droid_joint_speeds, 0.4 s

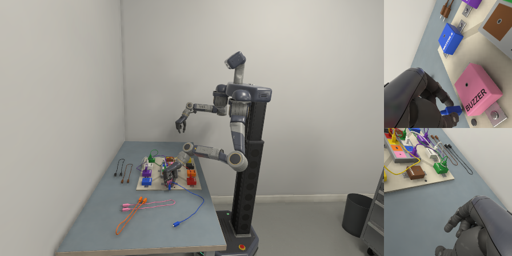R joints 105 65 -92 101 94 -69 -41, 359 -370 964, -8 11 -99, 82 57 0, 13, tips 15 27 124, 15 67 125, 6 44 74, -10 40 66, -21 39 60. L joints 71 39 -109 97 -6 -71 39, 469 279 836, 0 44 -90, -100 1 0, 1, tips 16 -36 124, 16 -60 126, 7 -45 64, -10 -42 57, -21 -41 52. Torso joints 652. Base. Camera 499 1340 1485, -13 -95 -27, -99 12 5

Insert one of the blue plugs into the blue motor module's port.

[0.00, 0.00, 0.00, 0.00, 0.00, 0.00, 0.00, 0.86, 0.000, 0.000, 0.000, 0.000, 0.000, 0.000, 0.000, 0.000, 0.000, 0.000, 0.000, 0.000, 0.000, 0.000, 0.000, 0.06, 0.01, 0.01, 0.02, 0.09, 0.07, -0.02, 1.00, 0.000, 0.000, 0.000, 0.000, 0.000, 0.000, 0.000, 0.000, 0.000, 0.000, 0.000, 0.000, 0.000, 0.000, 0.000, 0.000, 0.000, 0.000, 0.000]
